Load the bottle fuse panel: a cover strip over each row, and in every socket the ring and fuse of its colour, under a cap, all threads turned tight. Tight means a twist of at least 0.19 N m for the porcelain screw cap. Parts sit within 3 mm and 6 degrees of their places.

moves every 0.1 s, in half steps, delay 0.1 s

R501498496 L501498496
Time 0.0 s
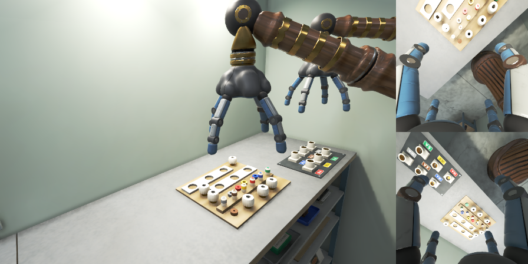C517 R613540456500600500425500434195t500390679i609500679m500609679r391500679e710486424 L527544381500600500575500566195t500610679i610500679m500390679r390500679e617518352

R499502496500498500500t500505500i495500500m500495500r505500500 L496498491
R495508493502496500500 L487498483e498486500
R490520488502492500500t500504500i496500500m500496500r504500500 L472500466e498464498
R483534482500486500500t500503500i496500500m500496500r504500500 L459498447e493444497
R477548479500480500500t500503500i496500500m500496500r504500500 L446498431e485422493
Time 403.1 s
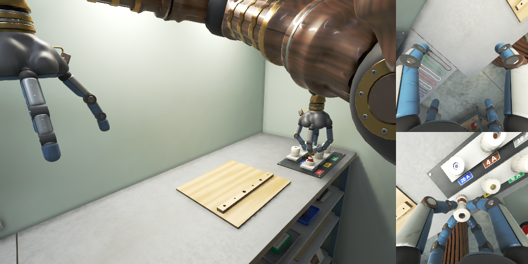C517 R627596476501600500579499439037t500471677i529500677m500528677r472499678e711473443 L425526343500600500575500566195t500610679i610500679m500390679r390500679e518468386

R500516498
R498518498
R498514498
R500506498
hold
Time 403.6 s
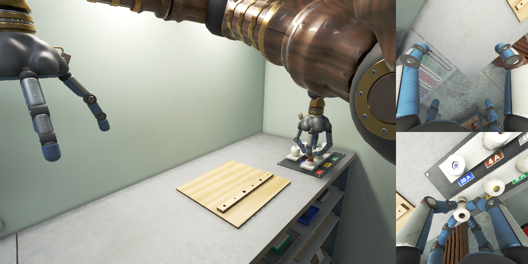C517 R627600477501600500579499439037t500471677i529500677m500528677r472499678e711477444 L425526343500600500575500566195t500610679i610500679m500390679r390500679e518468386

R499498496
hold
hold
R500514498
R500526498500506500500e493520513
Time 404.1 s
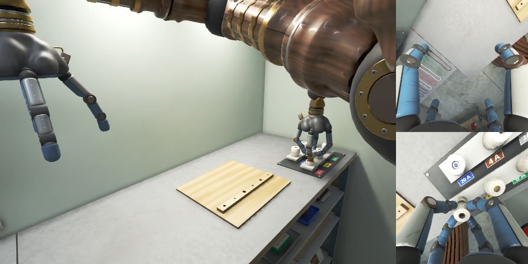C517 R627601476501600500579499439037t500471677i529500677m500528677r472499678e711478445 L425526343500600500575500566195t500610679i610500679m500390679r390500679e518468386

R500518498500540500500e496516509
R500504498502574500500e499512504
R500502498502590500500
R500502498500594500500e504514503
R500502498500596500500
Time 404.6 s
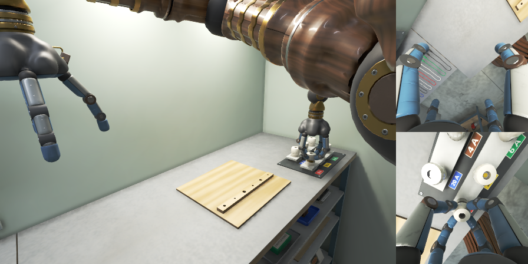C517 R627604476500600500526500403037t500472677i528500677m500528677r472500678e712481445 L425526343500600500575500566195t500610679i610500679m500390679r390500679e518468386

R500502498500596500500e502510502
R500500498500594500500
R500502498500594498500e497510506
R500502498500594498500
R500502498500594500500
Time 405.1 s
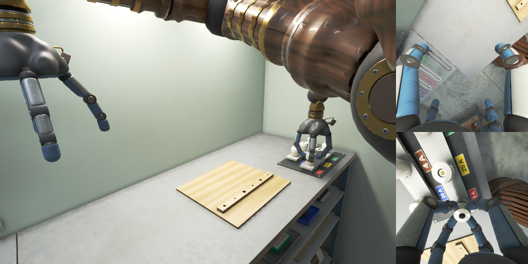C517 R627604477500600500441500420037t500472677i529500677m500528677r472500678e712483445 L425526343500600500575500566195t500610679i610500679m500390679r390500679e518468386

R502502498502594500500e500514502
R503502496500594498500
R501502496500594500500e502514502
R500502498500594500500
R501502496500594500500e502516502
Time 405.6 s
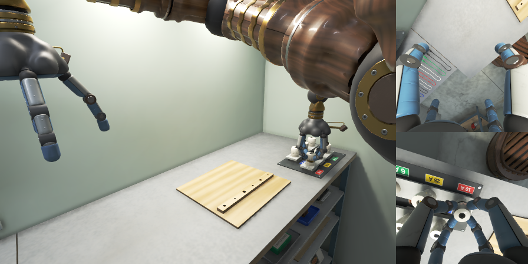C517 R627604477500600500400500496037t500472677i529500677m500528677r472500677e714486444 L425526343500600500575500566195t500610679i610500679m500390679r390500679e518468386

R501502496500596500500
R500502498500596500500e502516502
R501502496500594500500
R501502496500594500500
R500502498500594500500i487501494r514498492e497516504
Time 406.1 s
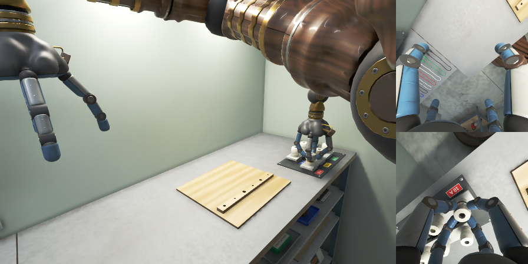C517 R627604477500600500435500576037t500472677i529500677m500528677r472500678e716490443 L425526343500600500575500566195t500610679i610500679m500390679r390500679e518468386

R500502498500594500500
R501502496500594500500
R501502496500594500500e500518502
R500502498500594500500
R500502498502594498500
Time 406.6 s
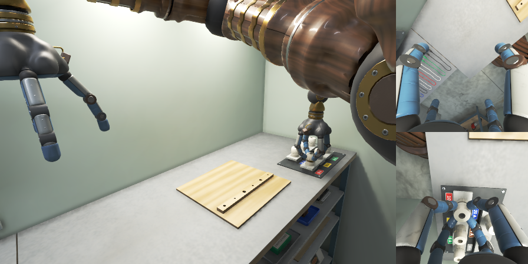C517 R627604477500600499518501598037t500471677i528500677m500528677r472499677e717493443 L425526343500600500575500566195t500610679i610500679m500390679r390500679e518468386

R500502498502594498500e504520501
R500502498500594500500
R500502498500594500500t500504498i493501497m500493497r507499497e502520500
R500502498500594500500t500499500i500500501m500499500r501500500
R500502498500582500500i501500500m500501500r499500500
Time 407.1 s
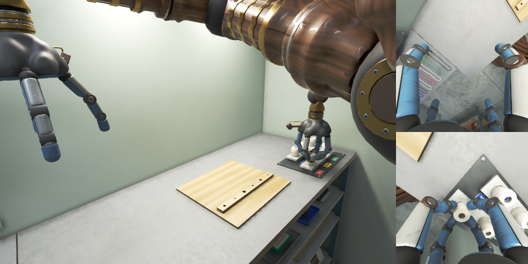C517 R627605477500600500588500547038t500470678i529500677m500528677r471499677e719498442 L425526343500600500575500566195t500610679i610500679m500390679r390500679e518468386

R501502496500516500500t500499500i502500500m500502500r499500500e497504504
R499500496502444498500t500498500i502500500m500502500r498500500
R498498498502412498500t500498500i503500500m500503500
R499498496500406500500t500498500m500502500r498500500e493482507
R501496496498406500500m500502500r498500500
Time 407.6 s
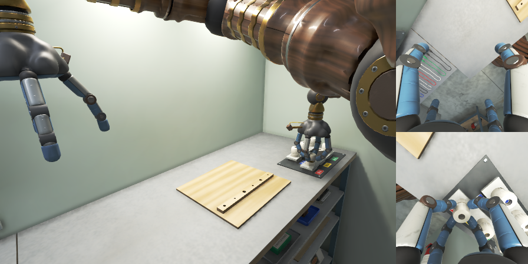C517 R627605476500600500562500579044t500467678i532500677m500531677r468499678e718496442 L425526343500600500575500566195t500610679i610500679m500390679r390500679e518468386

R500496498500406500500t500498501i502500501m500503501r497500501e488484508
R500498498500408502500t500498501i503500501m500503501r497501501
R500498498500408500500t500498501i503500501m500503501e488486508
R500496498500408500500r498500501
R498498498500408500500t500499500m500502501
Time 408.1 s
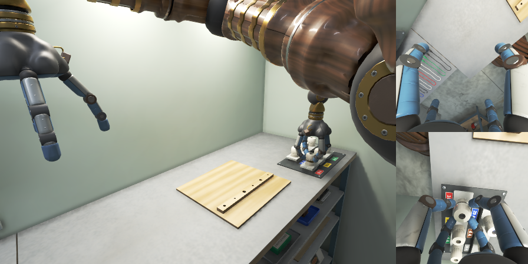C517 R627605477500600500477500597050t500465679i535500678m500535678r465500679e716491443 L425526343500600500575500566195t500610679i610500679m500390679r390500679e518468386

R501498496500406500500t500499500r499500500e488488508
R500498498500406500500
R500498498500408500500
R501498496500408500500e491490506
R501498496500406500500
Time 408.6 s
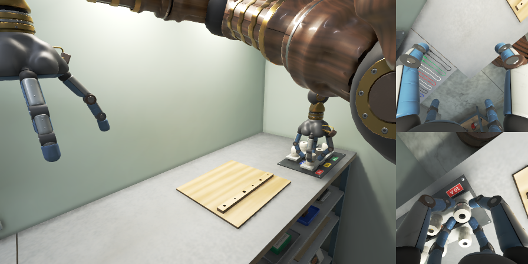C517 R627605477500600500410500543052t500464679i536500678m500536679r464500679e715488444 L425526343500600500575500566195t500610679i610500679m500390679r390500679e518468386

R498498498500406500500e486488510
R498498498500408500500
R500496498500408500500
R501498496500408500500e491492506
R500498498500408500500
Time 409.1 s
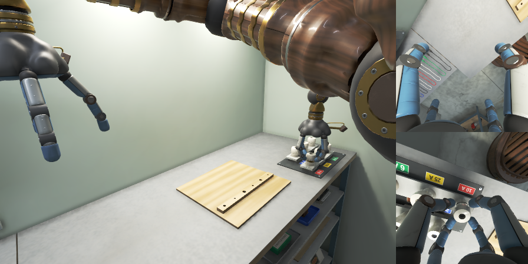C517 R627605477500600500410500457052t500464679i536500678m500536679r464500679e713485445 L425526343500600500575500566195t500610679i610500679m500390679r390500679e518468386

R500498498500406500500
R500498498500406500500e491490506
R501498496502408500500
R498496498502408500500
R500496498500408500500t500503500i498500500m500497500r502500500e493492505
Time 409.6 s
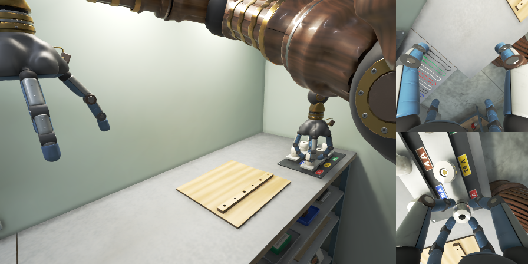C517 R627605477500600500478500403052t500464679i536500678m500536679r464500679e712482445 L425526343500600500575500566195t500610679i610500679m500390679r390500679e518468386

R500498498500406500500t500508500i493500501m500491500r508500500
R499498496500406500500t500505500i490500500m500495500r510500500e491494506
R499498496500428500500t500505500i495500500m500494500r505500500
R500498498500468500500t500501499m500498499r501500499
R500498498500494500500t500505497i493499496m500492496r507501496
